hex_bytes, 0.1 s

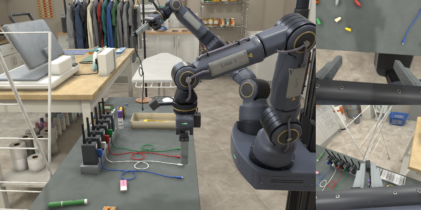R -98 151 1461, -78 53 -34, -40 0 92, 9. L 70 420 779, 0 100 0, 8 0 100, 110. Base. Camera 1426, -1 34 94, 100 2 0

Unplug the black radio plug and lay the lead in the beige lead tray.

78382A8577E17D7805FFF800800800800800800000800800800
